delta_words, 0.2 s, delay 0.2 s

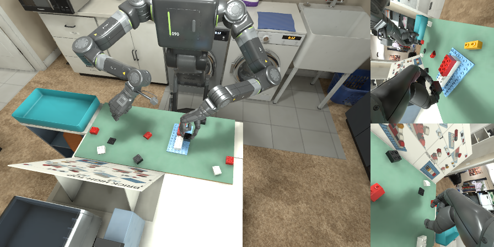R -304 672 528, -34 90 25, -59 0 -80, 21, tips 15 21 125, 15 71 126, 7 44 74, -10 40 66, -21 39 60. L 2 692 427, -13 83 -54, 97 0 -24, 15, tips 15 -27 124, 16 -68 125, 7 -45 64, -10 -41 56, -22 -42 51. Base. Camera 781, -1 81 58, 100 1 0

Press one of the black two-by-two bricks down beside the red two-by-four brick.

R left 1 close 1t500500500i500500500m500500499r500500499l500500500 L left 41 up 2 away 12 ccw 3 close 15t501485496i502514496m500500499r500498499l501500500 B500500500
